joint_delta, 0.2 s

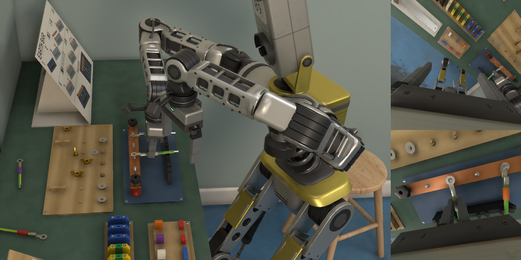R joints 102 69 -107 138 -97 82 95, 318 -241 63, 10 -3 -99, -44 -90 -2, 11. L joints 132 19 -101 85 -51 97 -115, 401 46 312, 0 0 -100, 0 -100 0, 110. Torso joints 337. Base. Camera 999 986 1152, -46 -67 -58, -84 54 4

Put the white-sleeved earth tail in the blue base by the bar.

R491499495499487493502498 B500500500
